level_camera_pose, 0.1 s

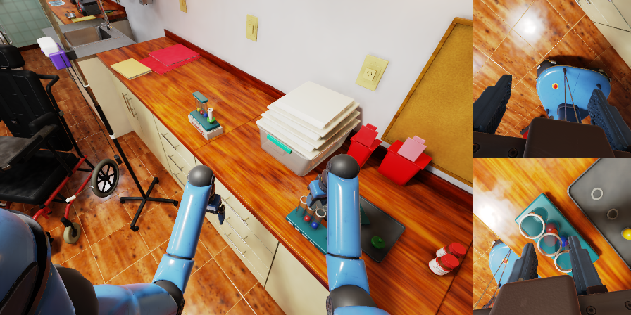R 274 674 430, -2 99 17, 99 0 15, 40. L -103 747 416, 0 100 0, 96 0 -28, 94. Base. Camera 829, 0 73 69, 100 0 0
R568669358498599517599500515040 L474687354500600500596500472094 B500500500

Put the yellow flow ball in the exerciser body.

R577666357499598518600501501040
